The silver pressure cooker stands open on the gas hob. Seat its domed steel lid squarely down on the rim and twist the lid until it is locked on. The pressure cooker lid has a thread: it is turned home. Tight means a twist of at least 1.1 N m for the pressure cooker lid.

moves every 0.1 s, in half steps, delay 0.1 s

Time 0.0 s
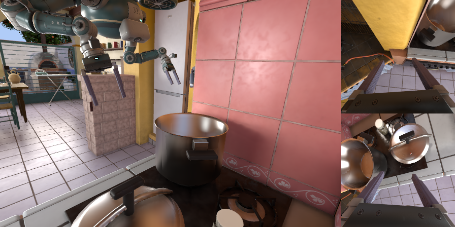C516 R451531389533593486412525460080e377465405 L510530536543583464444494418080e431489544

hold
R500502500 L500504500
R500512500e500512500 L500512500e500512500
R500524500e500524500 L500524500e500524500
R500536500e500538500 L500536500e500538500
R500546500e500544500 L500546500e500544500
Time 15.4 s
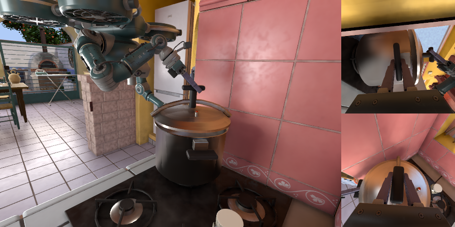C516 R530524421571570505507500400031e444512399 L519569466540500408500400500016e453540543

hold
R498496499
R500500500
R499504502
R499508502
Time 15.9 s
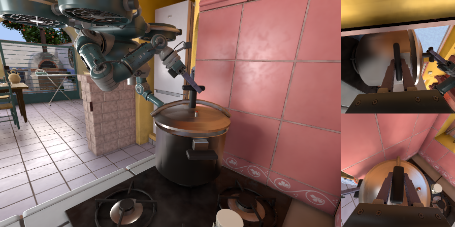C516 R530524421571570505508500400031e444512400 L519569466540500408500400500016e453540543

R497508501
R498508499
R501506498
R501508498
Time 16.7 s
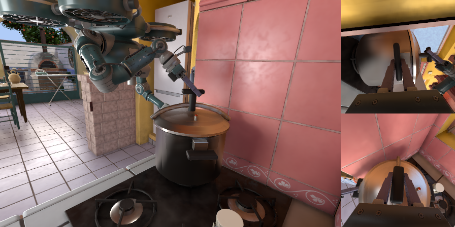C516 R530528421570571505507500400031e443513400 L519569466539500408500400500016e453540543

L500498500
hold
hold
hold
R499494497500510500500
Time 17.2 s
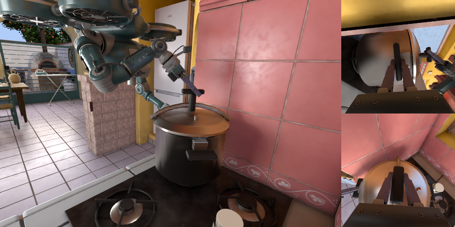C516 R530528421570571505507500400031e443513400 L519569465540500408500400500016e453540543

R502496494500522500500
R501496491500536500500
R500496490500542500500
R498496489500544500500
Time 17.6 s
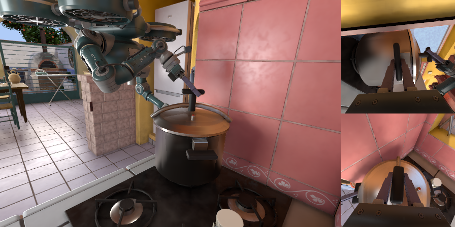C516 R530528420570571494491500400031e445513401 L519569465539500408500400500016e453540543

R498496489500542500500
R497496491500542500500
R497496491500544500500e529506539
R497496491500544500500e530504542
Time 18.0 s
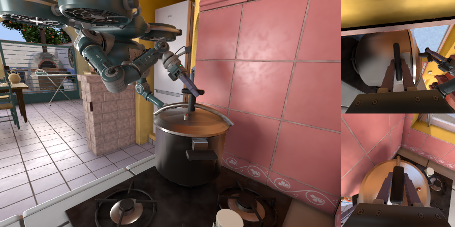C516 R529528418565571474463500407031e450514407 L519569465539500408500400500016e453540543

R496496492500544500500e531500540
R496496492500544500500e529492536
R496498492500544500500e529490536
R493496493500544500500
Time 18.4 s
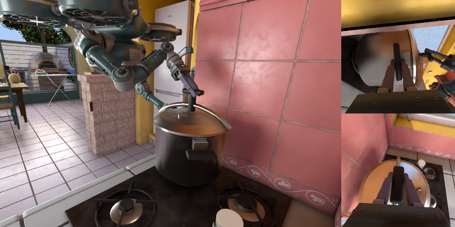C516 R528528417555571456437500422031e456514415 L519569465539500408500400500016e453540543

R493498493498544499500
R495496494498544499500e525492548
R495496494499544497500e520506574
R493496496498544499500e516506586
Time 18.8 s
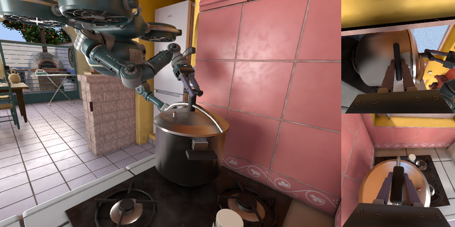C516 R527528415537571440415500447031e462512427 L519569465539500408500400500016e453540543

R492498497498542499500e516494576
R492498497498544499500e517478560
R491498496500544500500e522464546
R492498497500544500500
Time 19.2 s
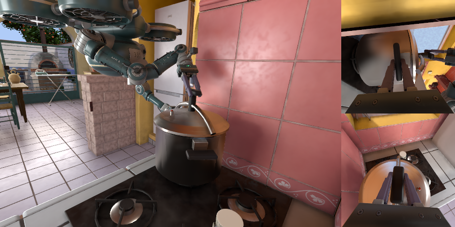C516 R525528415522571433405500469031e465511437 L519569466539500408500400500016e454540543

R492498497500540500500
R493498500498536499500
R493498500498530499500
R493498500498526499500
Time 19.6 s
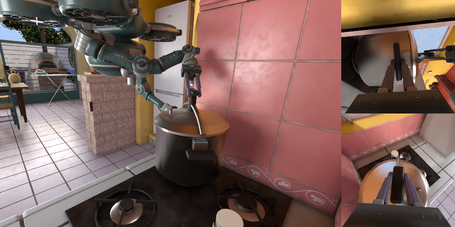C516 R524528414507571430401500490031e468503442 L519569466539500408500400500016e454540543

R496498499498522499500
R496498499
hold
R499496502500500500500 L500500500500500500500
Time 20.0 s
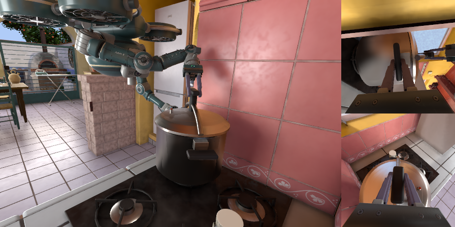C516 R524528414503571430400500496031e470499444 L520569466539500408500400500016e454540543

hold
hold
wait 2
R502494501500500500500
hold
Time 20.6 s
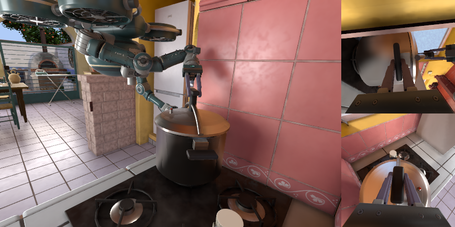C516 R524528415505571430400501494031e470500444 L520569466539500408500400500016e454540543

hold
hold
R501500498500500500513 L501498498500500500512
hold
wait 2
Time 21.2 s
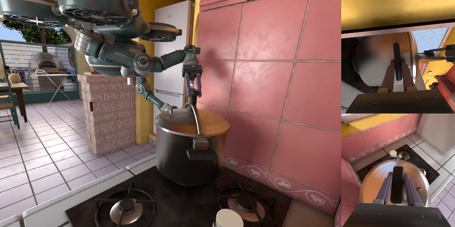C516 R524528415505571430400501494031e469500444 L519569466540500408500400500016e454540543

hold
hold
R500498500500502500524 L499502502502500501528
R500482493 L492502519
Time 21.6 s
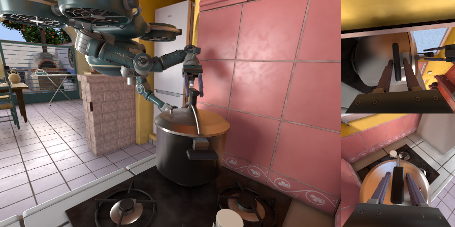C516 R525528414505571430400501494044e470500444 L520569466539500408500400500028e454540543

R501458481502502501500 L481502545
R501430467 L469500573
R502410458e514448490 L461500590
R501408460e512446496 L461500592
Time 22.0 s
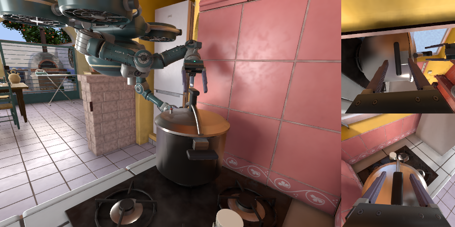C516 R525522411504572430400500495068e471496442 L517569473539501408500400499056e450539548

R501420467e511446495 L465500583
R501446477497500501500 L477498555
R502472487 L488498525
L497498505
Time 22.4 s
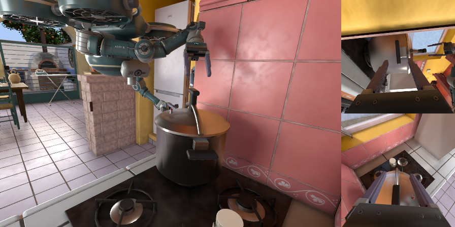C516 R525506405503572430400500495068e473486441 L510569488539501408500400499056e444536557

hold
hold
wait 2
L500502500
hold
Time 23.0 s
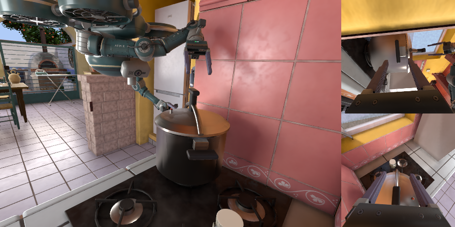C516 R525506404504571430400500495068e473485440 L510569489539501408500400499056e443536558

hold
hold
hold
hold
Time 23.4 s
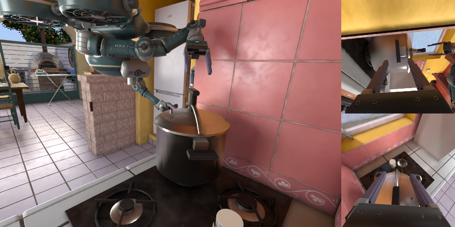C516 R525506404504571430400500495068e473485440 L510569489539500408500400500056e443536558

hold
hold
hold
hold
